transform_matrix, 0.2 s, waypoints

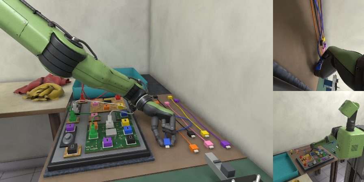R 144 -700 12, -76 -16 -64, 21 -98 -1, 8, tips 15 31 125, 15 64 126, 7 45 63, -10 43 56. Base. Camera -369 -682 359, 94 14 -32, 15 -99 -1
matrix: 0.621 0.212 -0.755 0.144 0.138 -0.977 -0.160 -0.700 -0.772 -0.005 -0.636 0.012; gripper: 0.008; thumb: 0.015 0.031 0.125; index: 0.015 0.064 0.126; middle: 0.007 0.045 0.063; ring: -0.010 0.043 0.056
base: 0.000 0.000 0.000

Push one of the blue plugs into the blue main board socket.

matrix: 0.619 0.211 -0.756 0.146 0.137 -0.977 -0.161 -0.700 -0.773 -0.004 -0.634 0.021; gripper: 0.020; thumb: 0.015 0.023 0.124; index: 0.015 0.072 0.126; middle: 0.007 0.044 0.067; ring: -0.010 0.042 0.060
